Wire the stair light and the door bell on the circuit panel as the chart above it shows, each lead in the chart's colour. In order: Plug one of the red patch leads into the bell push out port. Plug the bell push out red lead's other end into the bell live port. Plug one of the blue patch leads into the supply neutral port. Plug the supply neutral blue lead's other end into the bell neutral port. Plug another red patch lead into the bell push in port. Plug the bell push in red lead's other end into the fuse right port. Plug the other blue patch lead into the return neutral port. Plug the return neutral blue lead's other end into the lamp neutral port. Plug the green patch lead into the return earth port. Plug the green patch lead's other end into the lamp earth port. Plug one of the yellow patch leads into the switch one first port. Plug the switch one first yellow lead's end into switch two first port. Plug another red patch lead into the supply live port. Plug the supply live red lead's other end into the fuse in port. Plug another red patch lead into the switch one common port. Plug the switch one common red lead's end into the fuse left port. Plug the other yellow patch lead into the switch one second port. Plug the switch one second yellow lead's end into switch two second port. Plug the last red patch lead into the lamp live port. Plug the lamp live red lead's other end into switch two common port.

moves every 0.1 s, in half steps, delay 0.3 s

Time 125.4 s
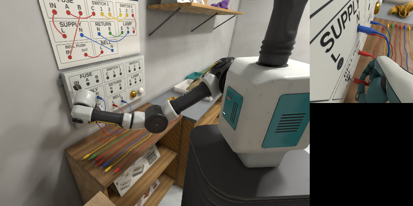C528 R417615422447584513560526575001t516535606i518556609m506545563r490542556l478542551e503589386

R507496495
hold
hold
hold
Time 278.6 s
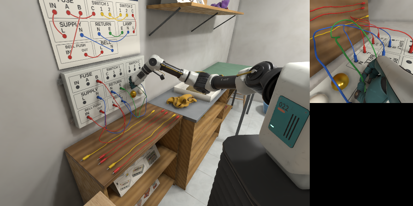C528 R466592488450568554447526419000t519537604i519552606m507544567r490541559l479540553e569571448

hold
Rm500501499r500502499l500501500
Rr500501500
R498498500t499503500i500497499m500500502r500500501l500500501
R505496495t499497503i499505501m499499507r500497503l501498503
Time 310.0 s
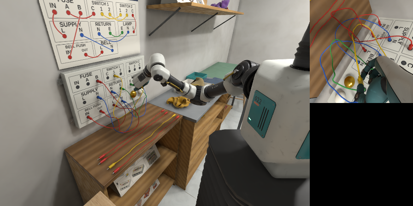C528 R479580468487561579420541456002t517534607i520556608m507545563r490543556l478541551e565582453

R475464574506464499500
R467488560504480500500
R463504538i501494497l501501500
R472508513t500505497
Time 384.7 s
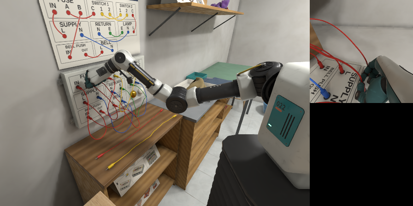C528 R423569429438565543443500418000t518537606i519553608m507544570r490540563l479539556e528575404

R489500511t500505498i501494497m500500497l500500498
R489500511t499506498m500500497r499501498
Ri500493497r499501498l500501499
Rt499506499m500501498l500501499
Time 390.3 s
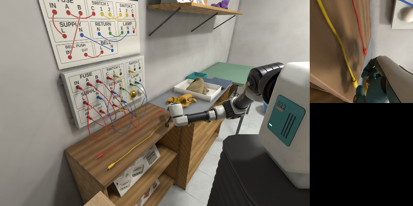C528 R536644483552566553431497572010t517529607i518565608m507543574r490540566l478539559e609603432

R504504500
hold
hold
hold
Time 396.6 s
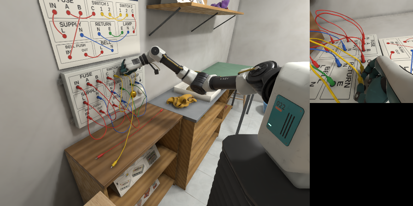C528 R453568474432567530441474424002t517534606i519557608m506544566r490542558l479541553e565571446

R498496502
hold
R500496500t500506497i500494496m500500499r500500499l500501499
Rt500507497i501493496
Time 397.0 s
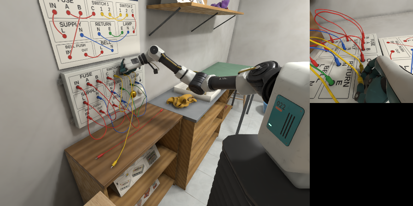C528 R452568475432567530441474424002t518534606i519557609m506545564r490543557l478541552e563571445

Rt500508497i501492496
Rt501509496i502491495m500500499
Rt501510495
R500496500t501515492i503486491
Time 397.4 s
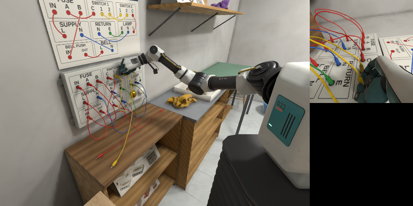C528 R452568475432567530441474424002t518534606i519557608m506545563r490543557l478542551e562571445

R496496504t501519489i503483488
R493498505502498502500t502519489
R491498505i504482488
R494498503
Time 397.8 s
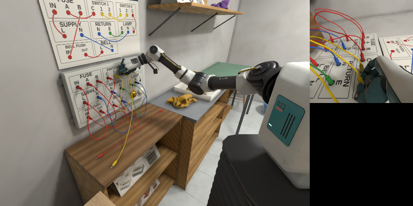C528 R452568475432567530441474424002t518534606i519557608m506545563r490543557l478542551e562571445

R491498505500500500500r500501499
R491498507
R489498507
hold
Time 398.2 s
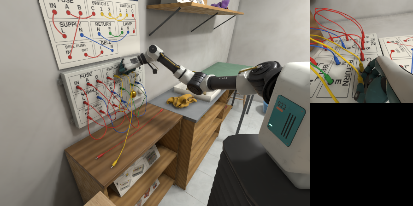C528 R451568476431566530442474423002t518534606i518557608m506545563r490543557l478542551e560570444

R491500507
hold
hold
hold
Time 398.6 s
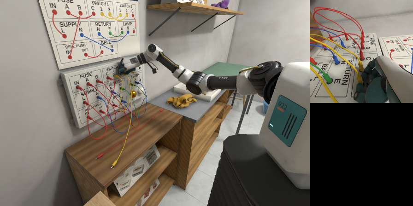C528 R450568476431566530442474423002t520534606i518557608m506545563r490543556l478542551e558569443

R500498502t499515492i503486492
R506494499t500505498i501495498
R506494497t500499500i500501500
R507494495t501496500i500503499
R514496488t501496501i500503500
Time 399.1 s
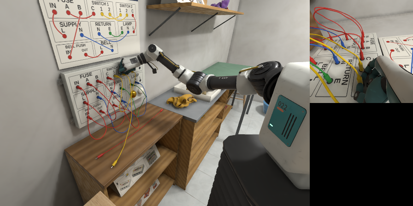C528 R451568476431566530442474423002t519534606i518557608m506545563r490543556l478542551e558570443

R522498481t500497500
R527502477t499500500i499503500m500499504r500499502l500499501
R525502479m500498507r500498506l500500503
R516500484t498501500m500499509r500499504l500499504
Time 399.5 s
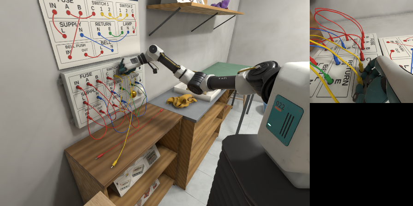C528 R452568475431566530442474423006t520531607i518560608m506545563r490543556l478542551e561570445

Rr500498506l501497504
Rm500501504r500499505l501498504
R502496498m500500502l501499504
Rm500500502
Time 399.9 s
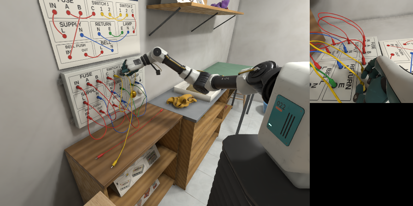C528 R456569472431566530441474423006t518532607i518562608m506543571r490542561l478541555e569571448

Rt500505500i501495500r500500501l500500502
hold
Ri501495500
Ri500495500
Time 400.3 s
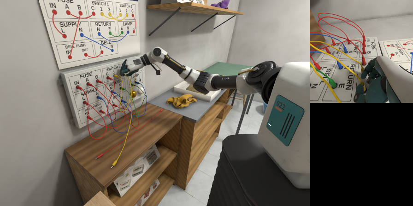C528 R456569472431566530442474423006t518532607i518562608m506543574r490541565l479539559e569571448

Ri500495500
Rt500496500i501495500
Rt500499499i500499499
Rt500504497i501496497m500500498r500500499l500500499
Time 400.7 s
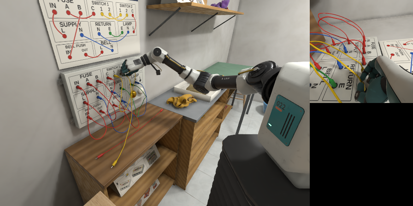C528 R456569472431566530442474423000t518537607i519556608m506543574r490541566l479539560e569571448

Rt501508496i501494496m500500497r500500497l501500497
Rt501508496i502493496m500500497
R500496498i501493496m500500497r500500497l501501497
R496498502m500500497r500500497l501500497
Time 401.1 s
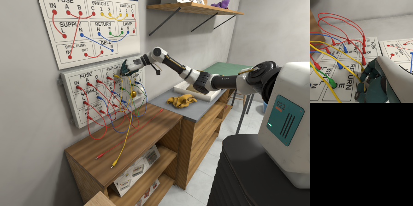C528 R456569472431566530442474423000t518536606i519554607m506543572r490541565l479539559e569571448

R491498505i500493496m500500497
R489500507m500500497r500500497l500500498
R487502509
R487502509m500500497r499500497l500501498
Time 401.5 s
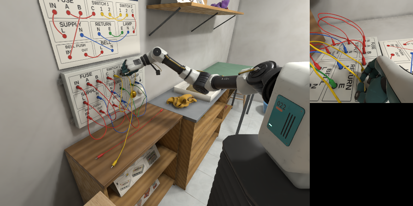C528 R455569472431566530442474423000t518536605i519554608m507544569r491540561l479539555e569571448

R489500509
Rt499507498m500500497r500501498l500501498
hold
hold
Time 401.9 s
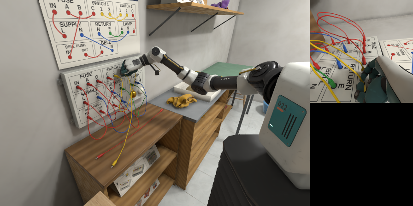C528 R454569472431566529442474423000t519536604i519553607m507544566r490540558l479540553e566571446

Rm500501499r499501499l500501499
hold
R498496504
R502496500t499503499i500497498m500500502r500500502l500499501
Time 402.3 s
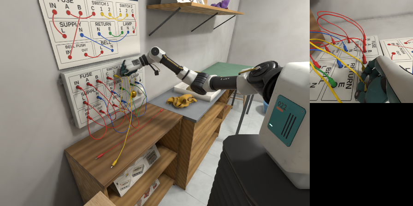C528 R454569473431566530442474423000t519537604i519553607m507544563r490541557l479541552e565571446

R508494497t499497502i499505500m500499507r500499503l501498506
R515486494t499493503i498510501m500500508r500499508l501498505
R522476488t500492503i499510501m500500505r500499505
R531454475494502497500m500500502l500500502
R537442458487506492500t500498499m500500502r500500502l500500502
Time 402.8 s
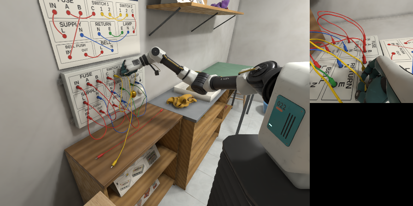C528 R454569473431566530442474423000t518536605i519556607m507544567r490541559l479540554e568571448

R535460430476516485500m500500504
R525496404464522478500r500500502l500500502
R517530389457526475500r500500502
R512550385454528476500
